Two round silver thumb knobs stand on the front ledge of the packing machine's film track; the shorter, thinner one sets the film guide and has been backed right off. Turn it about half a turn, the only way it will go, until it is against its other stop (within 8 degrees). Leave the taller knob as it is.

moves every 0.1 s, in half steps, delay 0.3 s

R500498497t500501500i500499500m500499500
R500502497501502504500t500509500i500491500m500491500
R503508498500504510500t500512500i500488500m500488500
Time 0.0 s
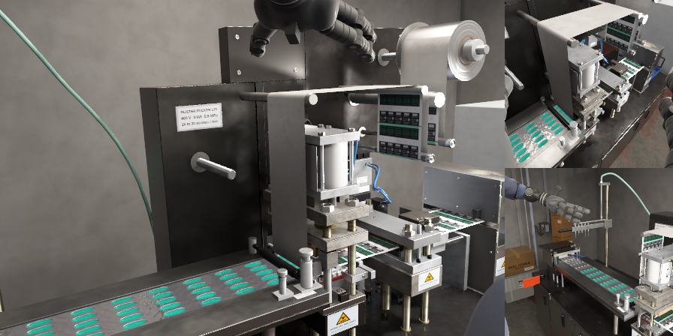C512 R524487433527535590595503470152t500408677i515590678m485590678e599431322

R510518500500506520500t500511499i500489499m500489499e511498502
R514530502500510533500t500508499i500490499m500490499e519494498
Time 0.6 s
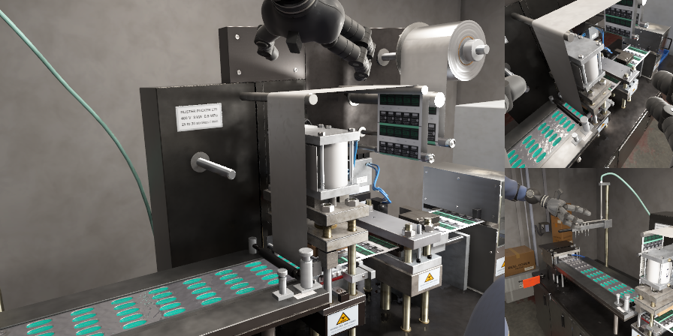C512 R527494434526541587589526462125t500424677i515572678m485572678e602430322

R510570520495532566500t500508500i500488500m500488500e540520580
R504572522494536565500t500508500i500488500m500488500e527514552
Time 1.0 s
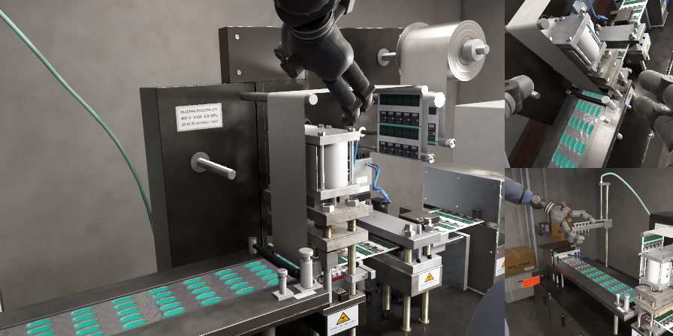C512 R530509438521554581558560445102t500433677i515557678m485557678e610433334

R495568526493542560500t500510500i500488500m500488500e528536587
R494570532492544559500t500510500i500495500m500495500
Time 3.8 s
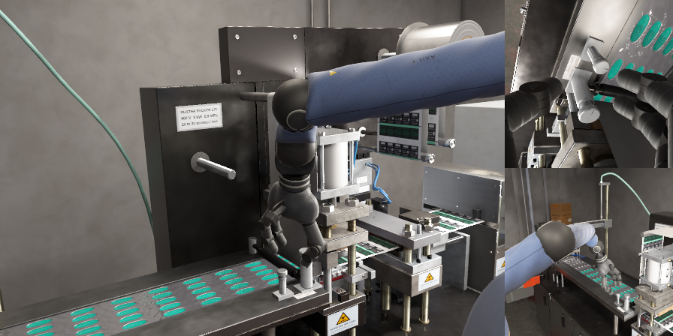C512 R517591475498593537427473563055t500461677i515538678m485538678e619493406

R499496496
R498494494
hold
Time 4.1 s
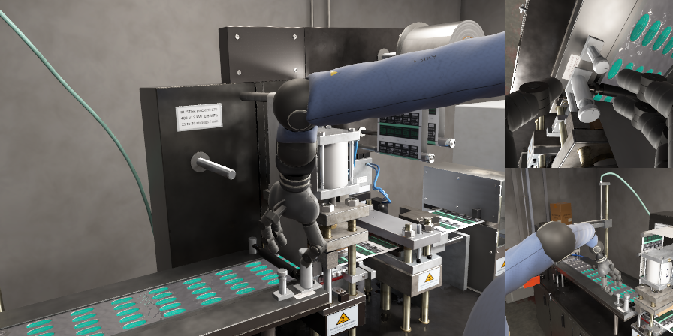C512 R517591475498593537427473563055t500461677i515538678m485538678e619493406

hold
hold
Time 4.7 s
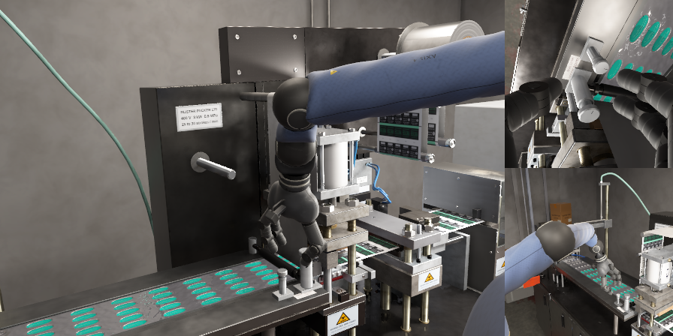C512 R517591475498593538427473563055t500461677i515538678m485538678e619492406

Re506548525
Re505548524
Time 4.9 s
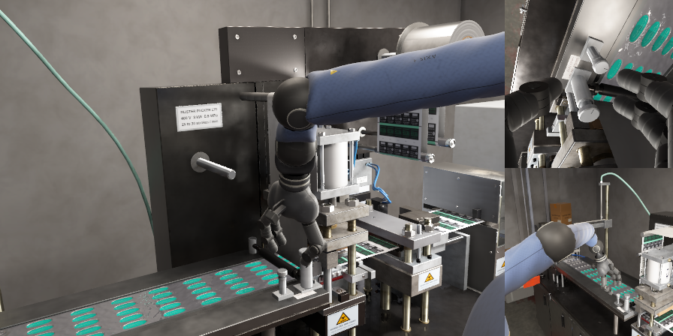C512 R517591475498593538427473562055t500461677i515538678m485538678e620494407

Rt500501500i500499500m500499500e504548522
R496504501499500498500t500505500i500495500m500495500
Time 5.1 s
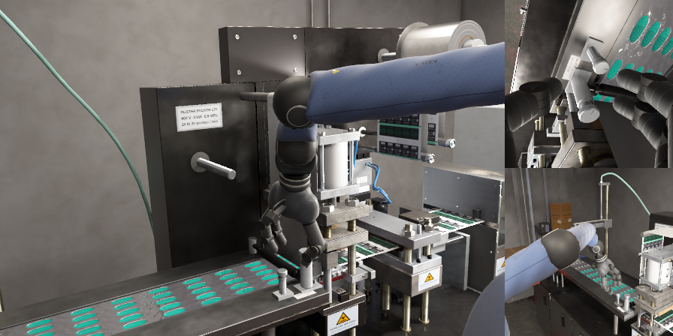C512 R517591475498593537427473563055t500461677i515538678m485538678e622502411

R489514508498500497500e472498496
R481526514496498495500t500505500i500495500m500495500e459480486
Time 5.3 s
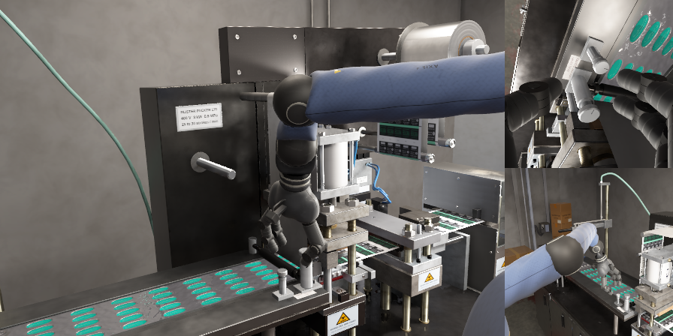C512 R517591475498593537427473563055t500461677i515538678m485538678e622506413

R482536519496498495500t500505500i500495500m500495500e456486488
R484544519496498498500t500505500i500495500m500495500e467516502
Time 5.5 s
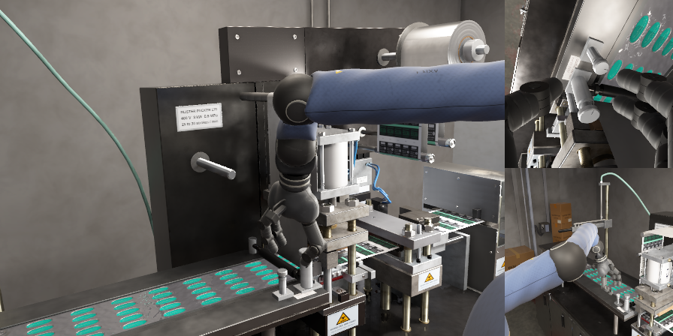C512 R517592476498593536427474563050t500463677i515536678m485536678e620507413

R490546520497500500500t500505500i500495500m500495500e480548517
R495542516t500505500i500495500m500495500e491562524
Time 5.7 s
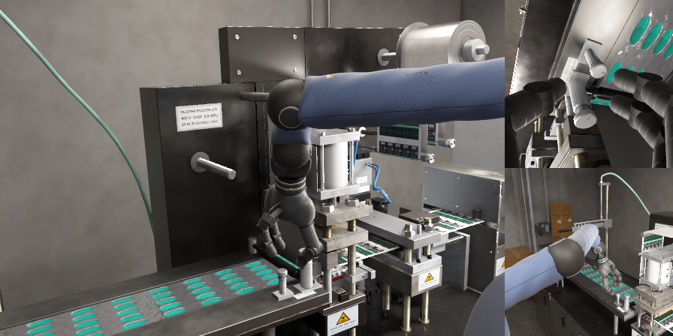C512 R514596477500594535426476563044t500466677i515533678m485533678e615504412

R500530510500500500500t500505500i500496500m500496500e497550520
R502516503t500505500i500496500m500496500e500532513
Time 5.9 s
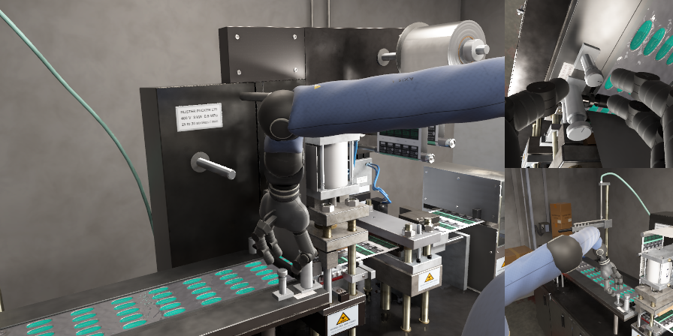C512 R513601480500594533425478563038t500469676i515530678m485530678e612509413

R500506500t500505500i500496500m500496500
Rt500505500i500496500m500496500
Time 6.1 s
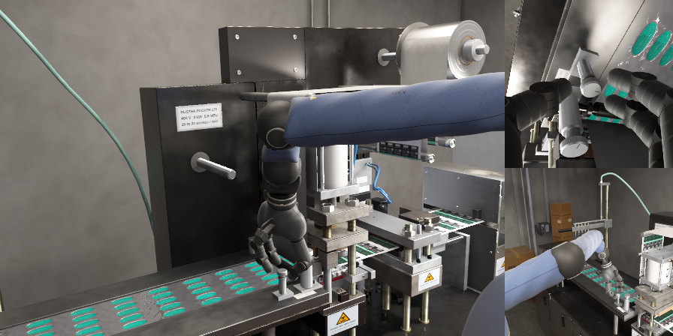C512 R512604482500594533425478563034t500472676i515528678m485528678e612512414

Rt500505500i500496500m500496500
Rt500505500i500496500m500496500
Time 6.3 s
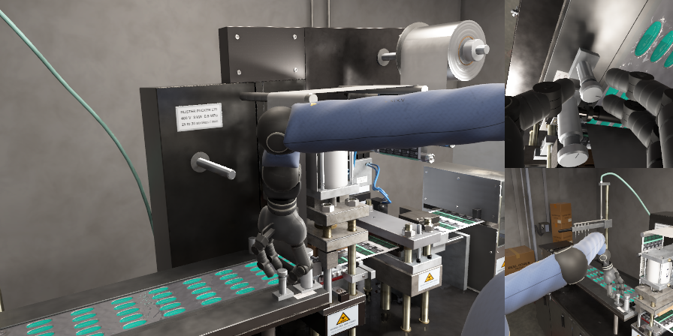C512 R513607483501595533425479563027t500475676i515525678m485525678e612516416

Rt500499500i500496500m500496500
Rt500499500i500496500m500496500
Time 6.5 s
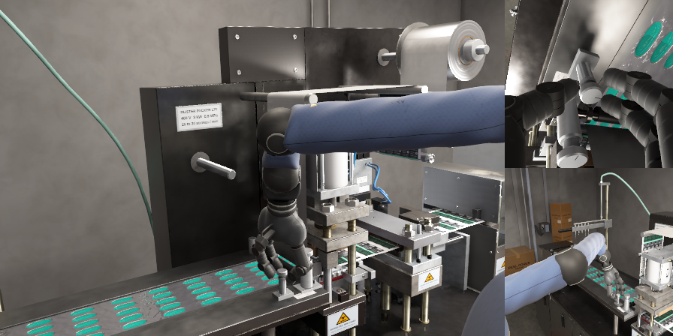C512 R512607483501594533425479563023t500478676i515523678m485523678e612516416

Ri500496500m500496500
Ri500496500m500496500
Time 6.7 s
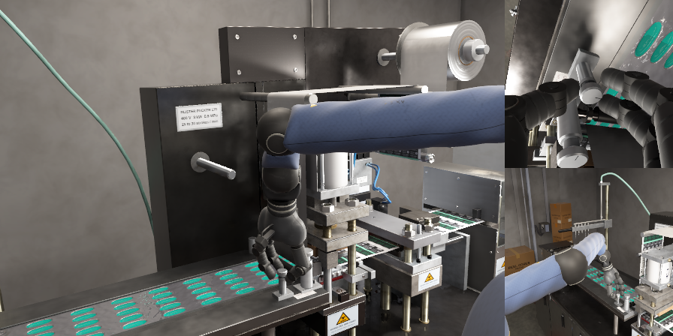C512 R512607483501594533425479563018t500480677i515520678m485520678e612516416

Ri500496500m500495500
Ri500499500m500501500
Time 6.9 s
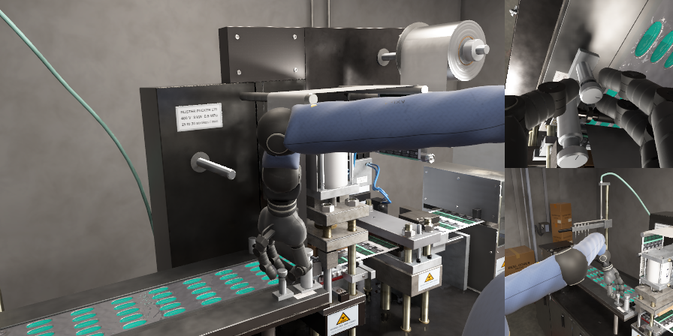C512 R512607483501594533425478563016t500478677i515516678m485517678e612516416

Rt500506498i500497499m500497499
Rt500512496i500493497m500493497
Rt500517493i500489495m500488495
Rt500512495i500491496m500491496
Rt500509496i500493497m500493497
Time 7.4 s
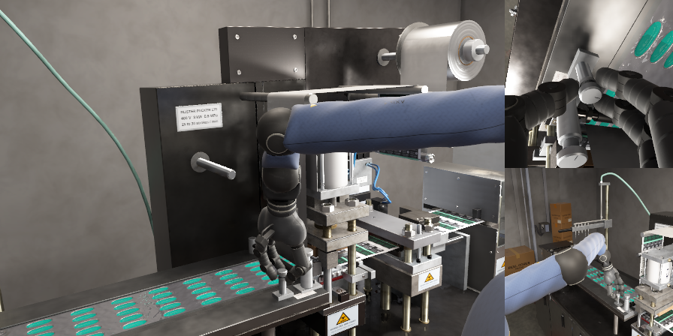C512 R512607483501594533425479563013t500480676i515515678m485516678e612516416

hold
hold
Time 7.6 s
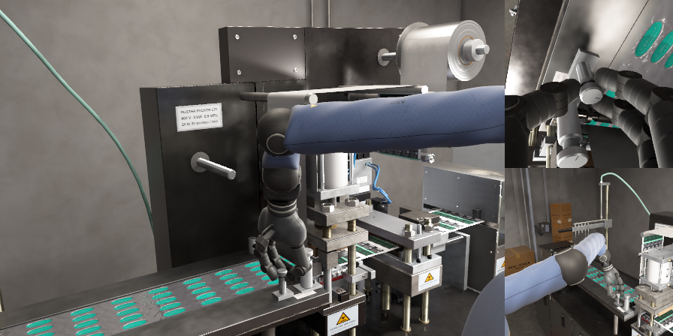C512 R512607483501594533425478563012t500481676i515515677m485515677e612516416

hold
R502494496
R502492496
hold
Rt500511496i500492497m500492497
Rt500512496i500491497m500491497
R502494496500492497500t500514494i500490496m500490496e495490496
R500494497500466487500
R500492497500442480500t500514494i500489496m500489496e496488495
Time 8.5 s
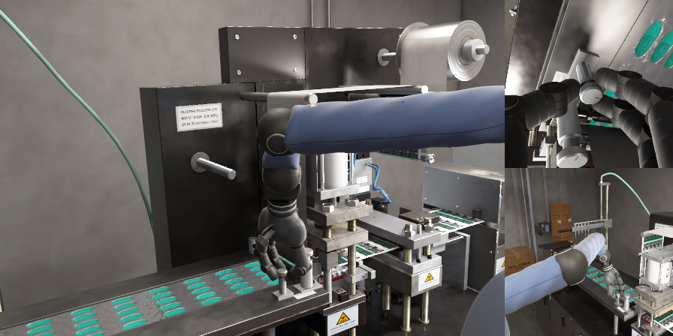C512 R512607483501594533425479563012t500481676i515515677m485515677e612516416

R500492497499428476500e500500500
R500492497501420474500e502506503
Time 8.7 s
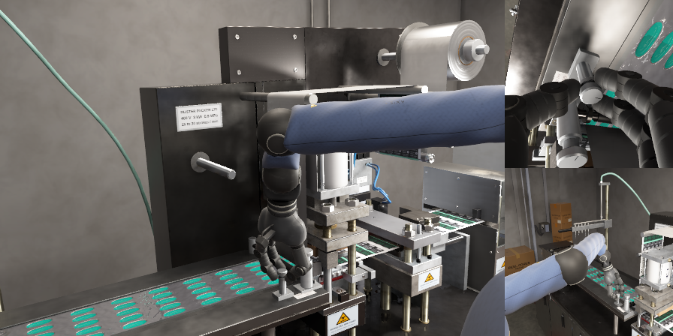C512 R513607483501594533424479561011t500481676i515515677m485515677e612515415

R499492496501418472500e498506501
R499492496501418472500e495510504
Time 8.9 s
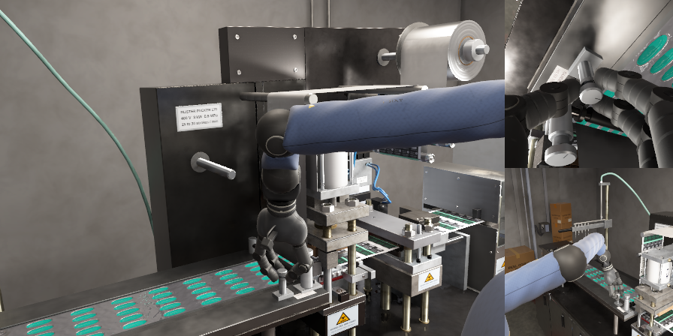C512 R513607483501595533408488538011t500481676i515514677m485514677e611513415

R499492496501420472500e497508502
R499494496501420472500e496504501
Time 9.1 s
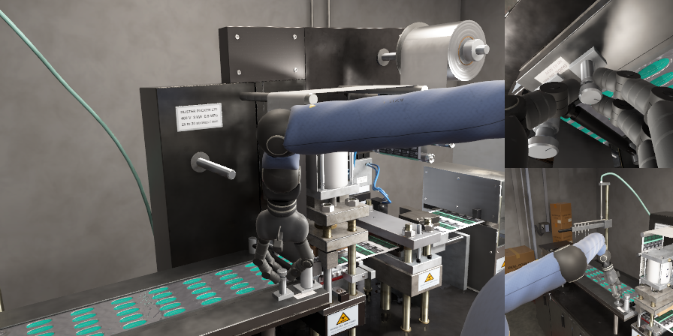C512 R513607483500594533400497508010t500481676i515513677m485513677e612514415

R498494494501420472500t500515494m500493497e496504501
R498494494500418470500e498506501
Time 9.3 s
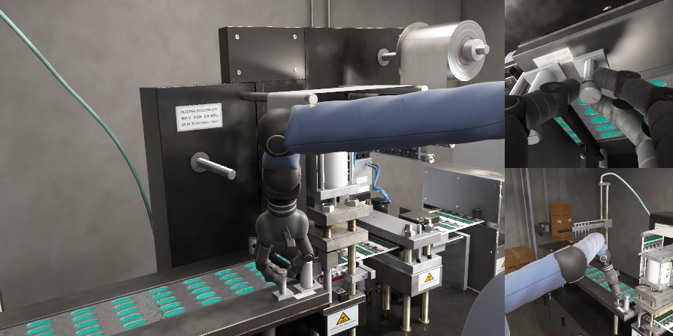C512 R512607483500594533403508478010t500480676i515513677m485512677e612514415

R498496494500418470500e498506501
R500496493500418470500e498512504
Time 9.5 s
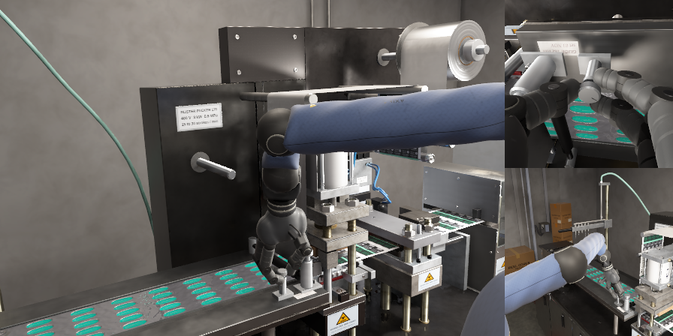C512 R512607483500594533415518451011t500480676i515514677m485512677e612514415

R500496493501418472500m500496499
R501496494501418472500e496502501
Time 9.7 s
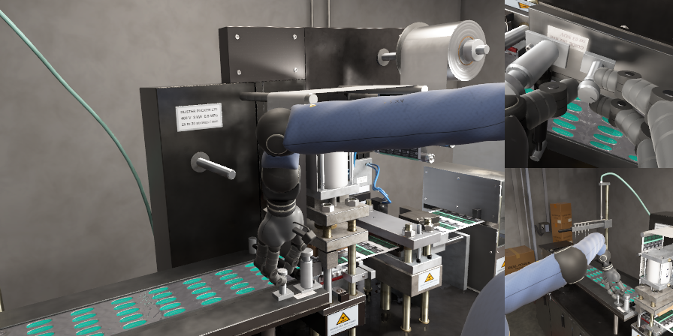C512 R512607483500594533436526428011t500479677i515514677m485511676e611515415

R500496493501418472500e497508502
R500496493501418472500e497506502
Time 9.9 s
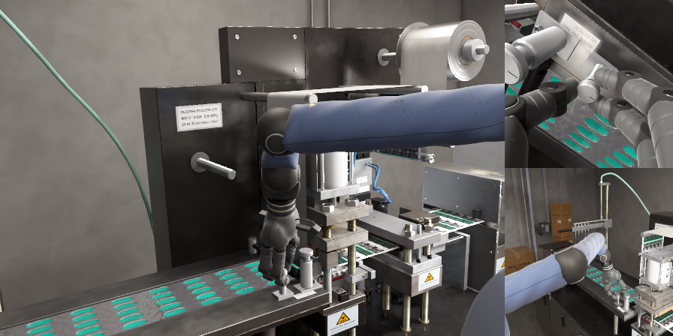C512 R512607483500594533456530415011t500479677i515514677m485511676e611515416

R500496493501418472500e496502501
R501496492501420472500e497500500
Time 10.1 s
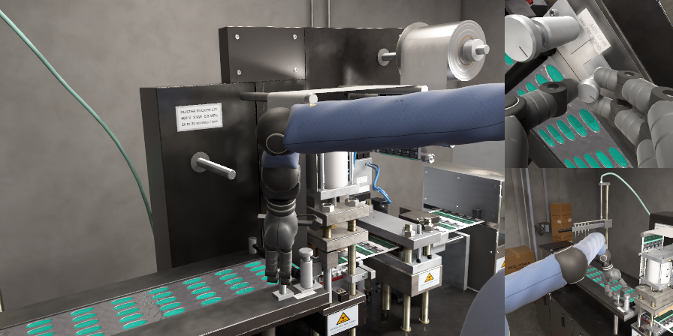C512 R512607483500594533495533406011t500479677i515514677m485511676e611516416

R501494492501420472500e497500500
R501494492500418470500e498506501
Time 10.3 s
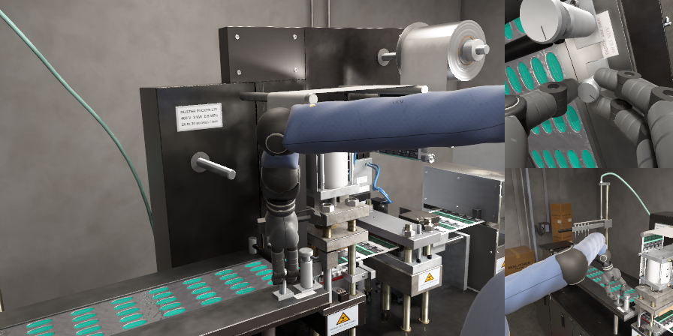C512 R512607483500594533527532409010t500480677i515515678m485511676e611515415

R504494492500418470500t500515494i500486494m500498499e498504501
R505494494501420472500e499496498
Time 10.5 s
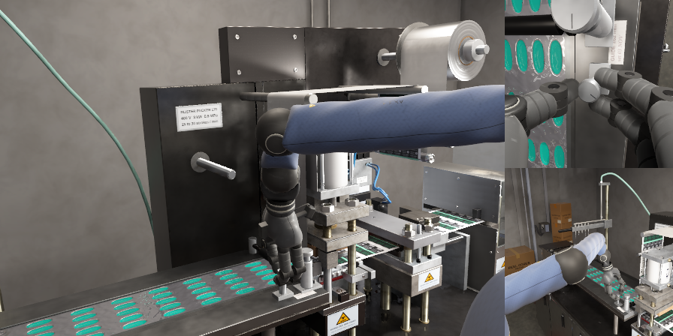C512 R512607483500594533555527421010t500480676i515515678m485510676e611515415

R505494494501428474500t500515494i500482493e500500500
R506494495500438477500
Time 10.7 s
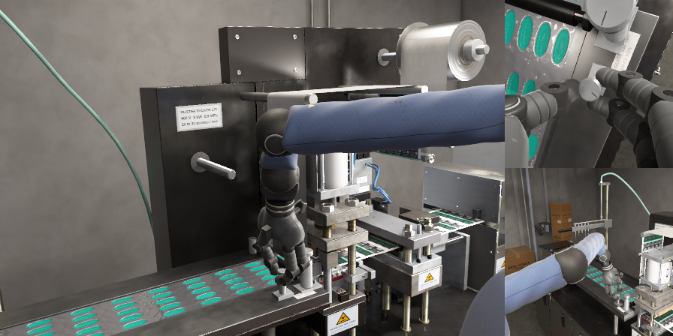C512 R511607483500594533579520442009t500482676i515517679m485508676e611516415

R505494496499460486500i500480491m500502501
hold
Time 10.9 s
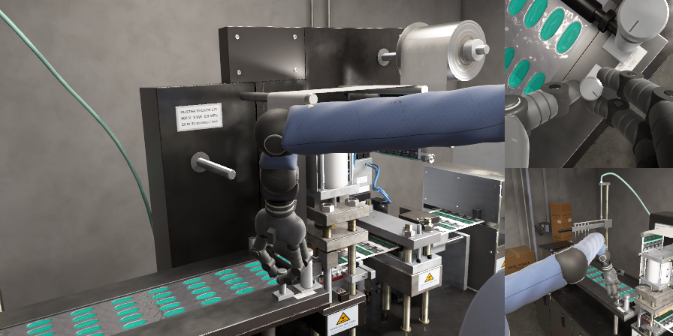C512 R511607482500594533594511468008t500482676i515518679m485507675e611515415

hold
R502494496t500513495i500481492m500503502
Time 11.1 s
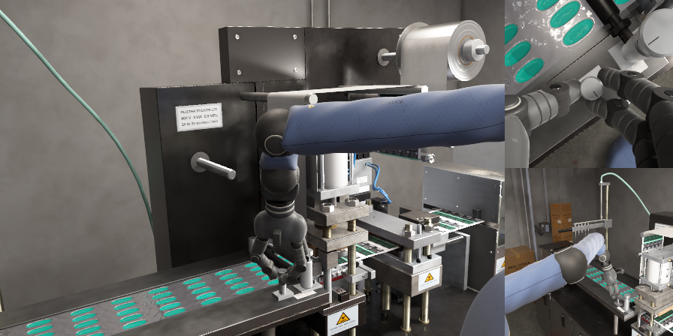C512 R511607482501594533599504488008t500482676i515518679m485506675e611514415

R501492494t500506498i500491497m500502501e496490495
Rt500499500i500500501m500501500e496488495
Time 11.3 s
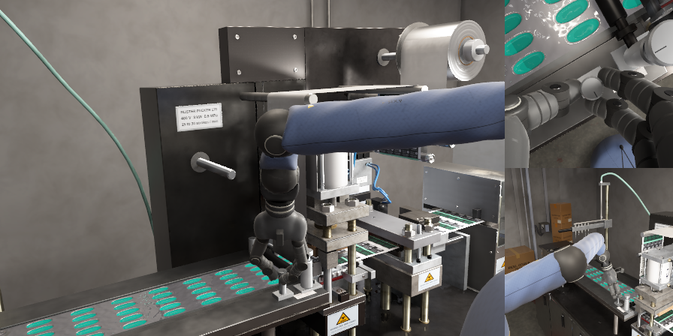C512 R511607482500595533600503491007t500482676i515518679m485506675e611514415

Rt500498500i500501500m500502500
R501492494t500497499i500502499m500503499
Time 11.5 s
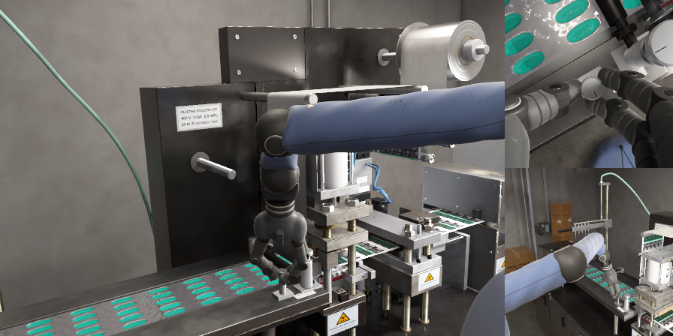C512 R511607482500595533600503491008t500483676i515519679m485507675e611513414

R501492494t500496500i500503499m500504500
R498490494t500490500i500509498m500515501e500510503
